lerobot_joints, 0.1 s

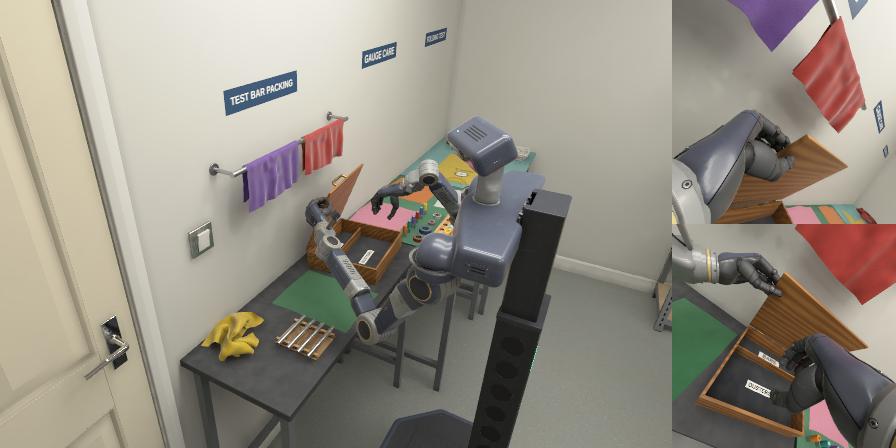R joints 65 60 -50 130 52 -102 32, 429 -258 1056, 17 1 -99, 98 3 17, 39, tips 15 20 124, 21 74 125, 4 74 125, -13 74 122, -27 76 110. L joints -17 38 -11 72 80 -20 6, 611 -163 1096, 12 -99 0, -93 -11 -34, 4, tips 15 -35 124, 21 -54 126, 4 -54 125, -13 -55 122, -27 -56 109. Torso joints 556. Base. Camera -173 1129 1831, 44 -76 -48, -86 -50 1
{"right_j1.pos": 64.6, "right_j2.pos": 60.5, "right_j3.pos": -49.8, "right_j4.pos": 129.6, "right_j5.pos": 52.2, "right_j6.pos": -101.9, "right_j7.pos": 32.2, "right_grip.pos": 40, "right_thumb_x.pos": 14.6, "right_thumb_y.pos": 20.1, "right_thumb_z.pos": 124.2, "right_index_x.pos": 20.9, "right_index_y.pos": 73.7, "right_index_z.pos": 125.4, "right_middle_x.pos": 4.0, "right_middle_y.pos": 74.0, "right_middle_z.pos": 125.1, "right_ring_x.pos": -13.0, "right_ring_y.pos": 74.1, "right_ring_z.pos": 121.8, "right_little_x.pos": -27.2, "right_little_y.pos": 76.2, "right_little_z.pos": 109.5, "left_j1.pos": -17.0, "left_j2.pos": 37.5, "left_j3.pos": -11.1, "left_j4.pos": 72.3, "left_j5.pos": 79.9, "left_j6.pos": -20.3, "left_j7.pos": 6.5, "left_grip.pos": 4, "left_thumb_x.pos": 15.4, "left_thumb_y.pos": -35.0, "left_thumb_z.pos": 123.8, "left_index_x.pos": 21.3, "left_index_y.pos": -53.6, "left_index_z.pos": 125.7, "left_middle_x.pos": 4.4, "left_middle_y.pos": -54.3, "left_middle_z.pos": 124.7, "left_ring_x.pos": -12.8, "left_ring_y.pos": -55.0, "left_ring_z.pos": 121.7, "left_little_x.pos": -27.5, "left_little_y.pos": -55.8, "left_little_z.pos": 108.8, "t1.pos": 556.1, "forward.pos": 0.0, "left.pos": 0.0, "turn_left.pos": 0.0}

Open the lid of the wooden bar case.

{"right_j1.pos": 65.5, "right_j2.pos": 61.2, "right_j3.pos": -52.8, "right_j4.pos": 130.1, "right_j5.pos": 52.0, "right_j6.pos": -100.9, "right_j7.pos": 34.3, "right_grip.pos": 40, "right_thumb_x.pos": 14.8, "right_thumb_y.pos": 19.9, "right_thumb_z.pos": 124.2, "right_index_x.pos": 20.8, "right_index_y.pos": 73.8, "right_index_z.pos": 125.3, "right_middle_x.pos": 4.0, "right_middle_y.pos": 74.2, "right_middle_z.pos": 125.1, "right_ring_x.pos": -12.9, "right_ring_y.pos": 73.5, "right_ring_z.pos": 121.8, "right_little_x.pos": -27.2, "right_little_y.pos": 76.3, "right_little_z.pos": 109.5, "left_j1.pos": -16.6, "left_j2.pos": 41.0, "left_j3.pos": -10.7, "left_j4.pos": 69.9, "left_j5.pos": 69.6, "left_j6.pos": -21.9, "left_j7.pos": 21.2, "left_grip.pos": 0, "left_thumb_x.pos": 16.3, "left_thumb_y.pos": -44.6, "left_thumb_z.pos": 121.0, "left_index_x.pos": 20.9, "left_index_y.pos": -48.6, "left_index_z.pos": 124.0, "left_middle_x.pos": 4.5, "left_middle_y.pos": -51.4, "left_middle_z.pos": 123.3, "left_ring_x.pos": -12.3, "left_ring_y.pos": -53.4, "left_ring_z.pos": 121.2, "left_little_x.pos": -28.0, "left_little_y.pos": -55.2, "left_little_z.pos": 108.6, "t1.pos": 555.8, "forward.pos": 0.0, "left.pos": 0.0, "turn_left.pos": 0.0}
